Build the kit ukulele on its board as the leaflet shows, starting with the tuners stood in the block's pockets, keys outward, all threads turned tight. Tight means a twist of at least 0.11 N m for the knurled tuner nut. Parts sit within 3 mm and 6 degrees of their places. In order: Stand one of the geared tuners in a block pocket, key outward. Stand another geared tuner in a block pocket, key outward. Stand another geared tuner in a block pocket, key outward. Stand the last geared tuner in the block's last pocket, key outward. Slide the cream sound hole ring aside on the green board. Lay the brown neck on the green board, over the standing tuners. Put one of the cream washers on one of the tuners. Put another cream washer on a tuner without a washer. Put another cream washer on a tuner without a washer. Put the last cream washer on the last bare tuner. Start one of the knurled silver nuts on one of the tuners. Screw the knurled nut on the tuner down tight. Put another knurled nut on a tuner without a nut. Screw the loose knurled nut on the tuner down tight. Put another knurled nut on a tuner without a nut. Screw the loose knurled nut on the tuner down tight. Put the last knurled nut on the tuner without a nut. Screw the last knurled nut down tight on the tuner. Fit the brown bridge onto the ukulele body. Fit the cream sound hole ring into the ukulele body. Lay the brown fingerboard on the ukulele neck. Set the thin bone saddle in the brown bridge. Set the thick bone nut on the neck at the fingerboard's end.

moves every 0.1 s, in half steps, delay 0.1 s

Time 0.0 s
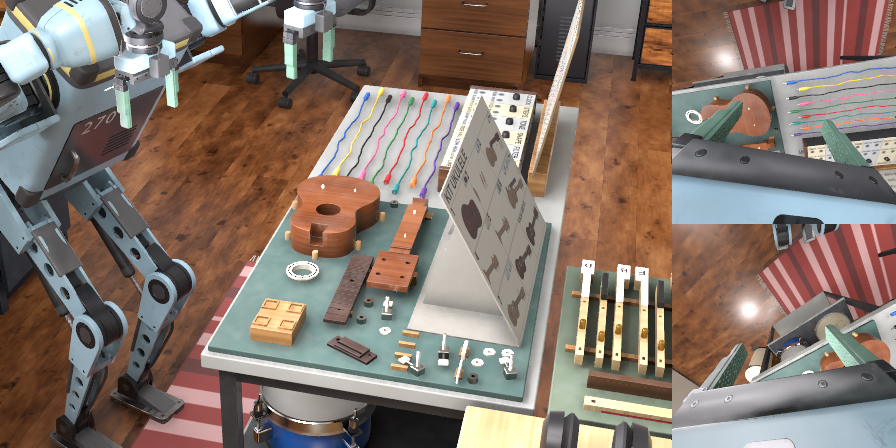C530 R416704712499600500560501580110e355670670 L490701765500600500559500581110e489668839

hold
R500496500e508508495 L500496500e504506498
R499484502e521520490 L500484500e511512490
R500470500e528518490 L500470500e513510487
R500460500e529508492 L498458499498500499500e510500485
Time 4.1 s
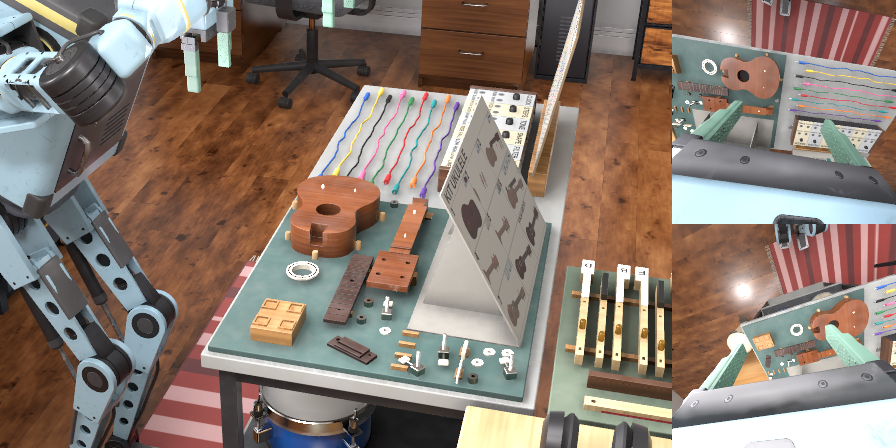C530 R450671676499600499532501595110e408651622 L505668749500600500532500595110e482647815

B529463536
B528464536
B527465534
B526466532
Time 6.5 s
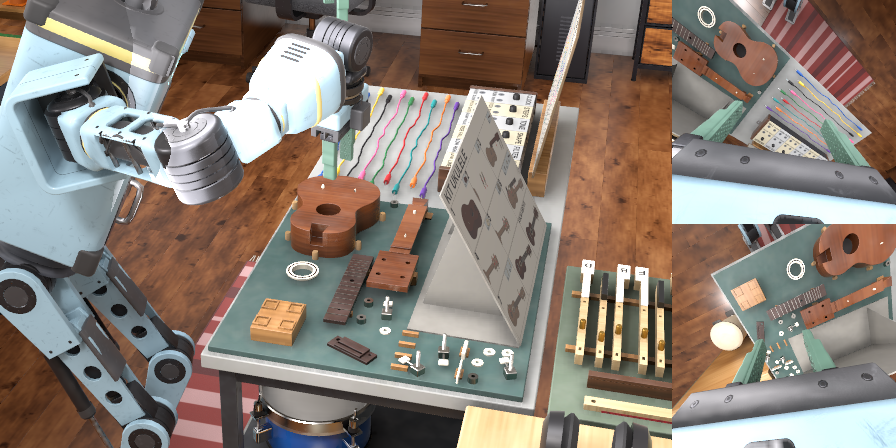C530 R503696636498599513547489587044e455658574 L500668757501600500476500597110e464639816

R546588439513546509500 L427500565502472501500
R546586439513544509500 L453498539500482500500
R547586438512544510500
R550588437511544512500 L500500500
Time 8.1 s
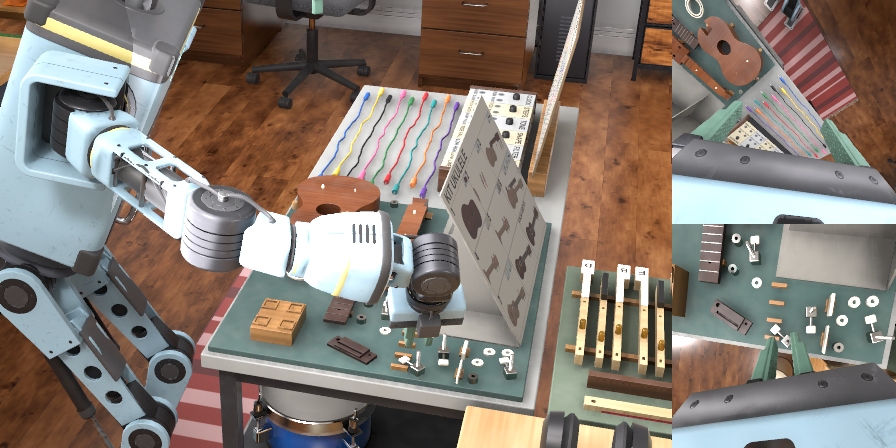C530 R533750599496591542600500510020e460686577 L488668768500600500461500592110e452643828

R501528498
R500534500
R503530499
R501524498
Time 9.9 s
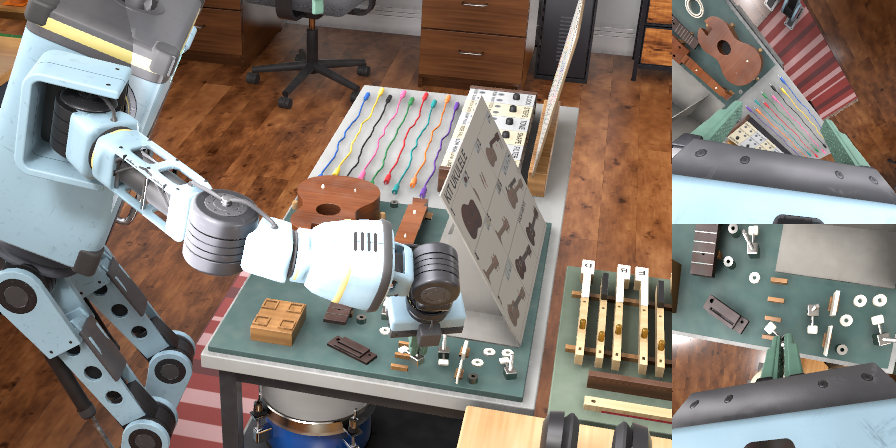C530 R533752599495591541599500512004e460687577 L488668768500600500461500592110e452643828

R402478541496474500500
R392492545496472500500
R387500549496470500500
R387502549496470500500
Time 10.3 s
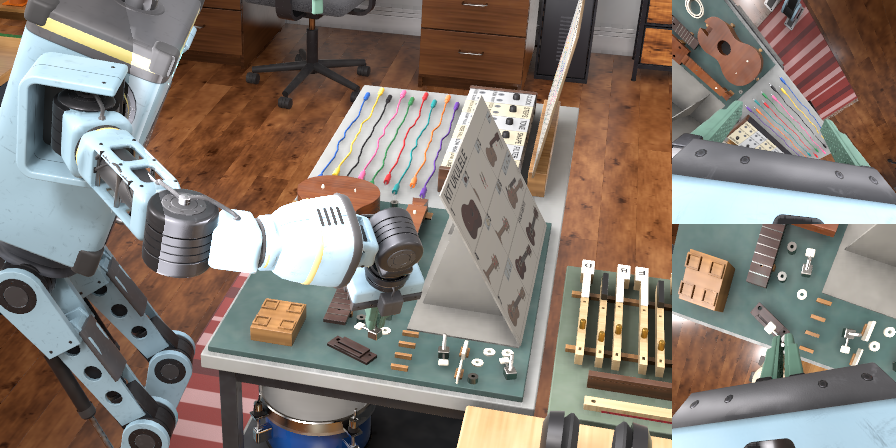C530 R513746607489593536595499531005e446682566 L488668768500600500461500592110e452644828

R385502549494470501500
R385502549494472501500e454488480
R389502547494472501500
R395502544494472501500
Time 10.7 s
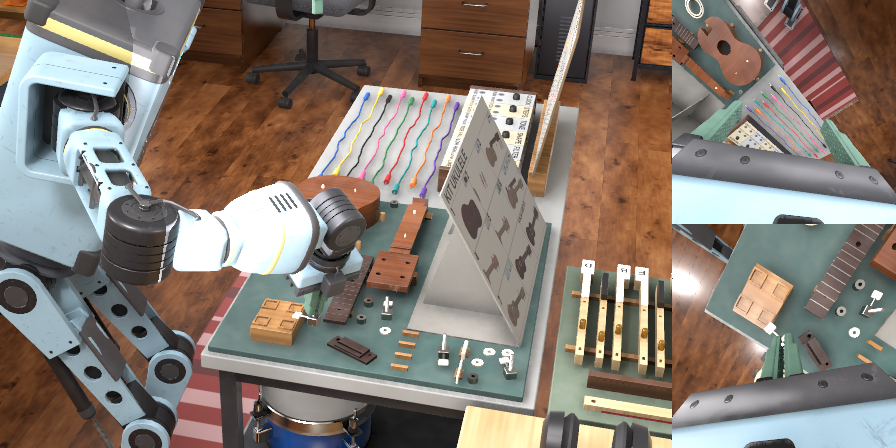C530 R489747617483594529586500551004e434680560 L488668768500600500461500592110e452644828

R419508533496478502500
R447512523497486501500
R476508511
R492502505500498500500
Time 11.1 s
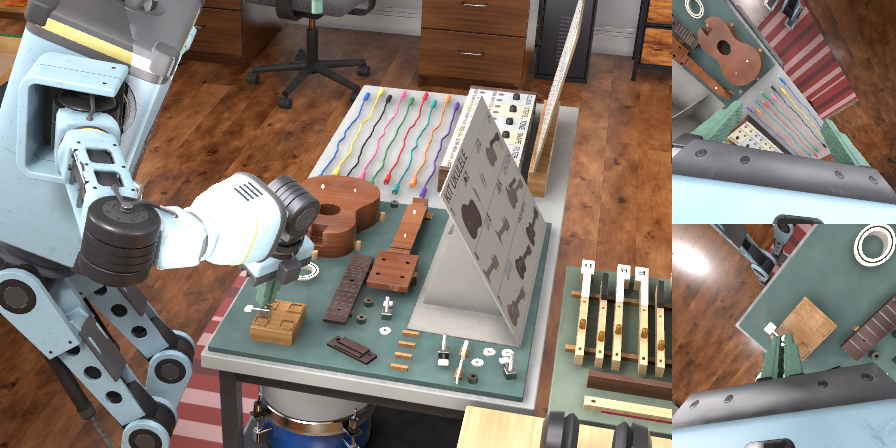C530 R471748624479595522577502564004e429680558 L488668768500600500461500592110e452644828

hold
R500500500
hold
R499508497
R498518499
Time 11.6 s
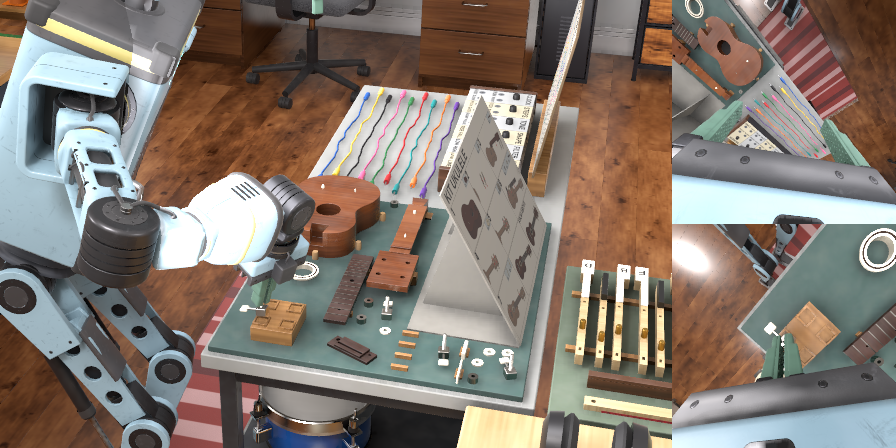C530 R470748624479595522576502565004e429680558 L488668768500600500461500592110e452644828

R500518500499502502500
R502512501
R500506504
R496504507
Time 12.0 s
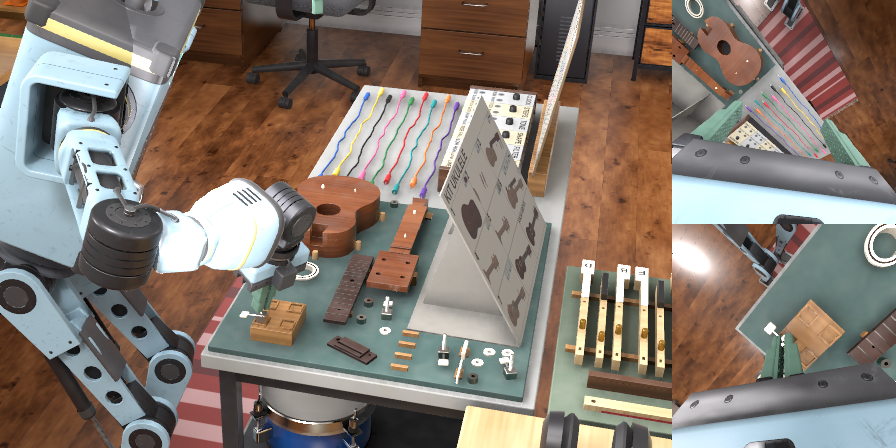C530 R470751624478595522577503564004e430681558 L488668768500600500461500592110e452644828

R497506505511500505500
R500506500521500511500
R502504497518500509500
R502506497507500504500
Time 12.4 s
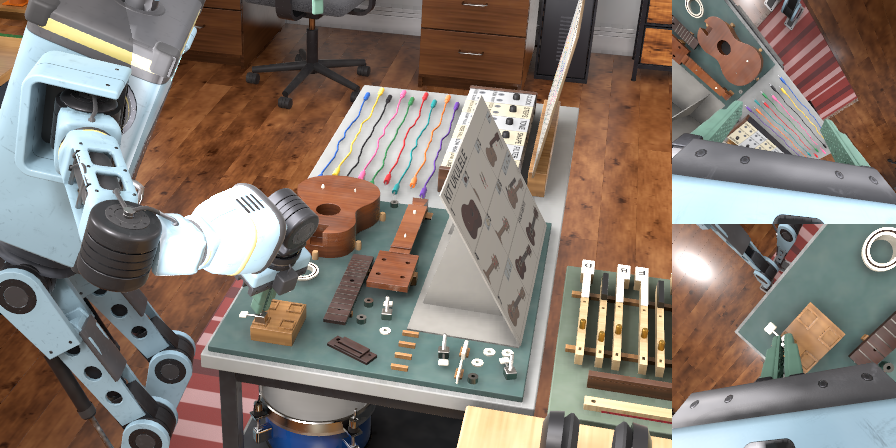C530 R470752625474592529577501564004e429682558 L488668768500600500461500592110e452644828

hold
hold
hold
R501506498498500499511
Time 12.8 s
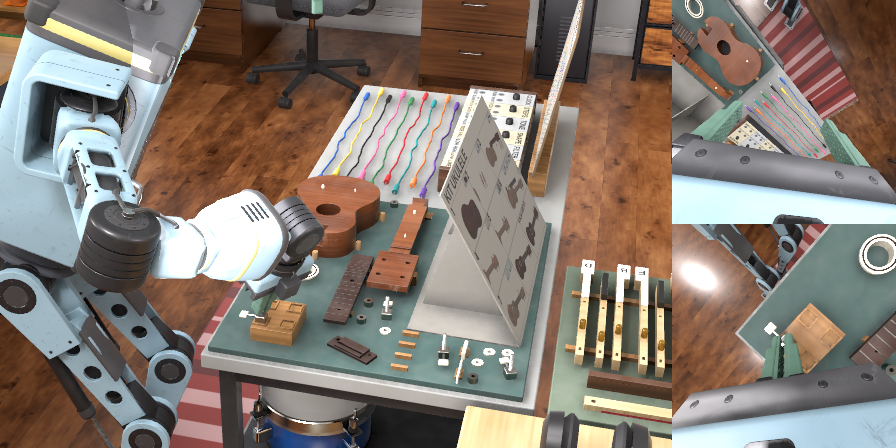C530 R470752625472590533577501564004e429682558 L488668768500600500461500592110e452644828

hold
hold
R500500500
hold
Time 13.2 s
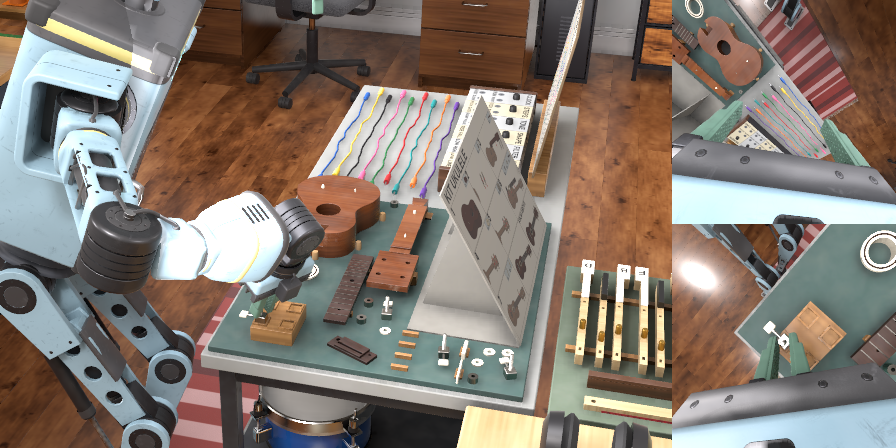C530 R470753624472590532577501564015e429683558 L488668768500600500461500592110e452644828

hold
hold
R500472500500500500505
R507448497500504500500
R540452490500524500500
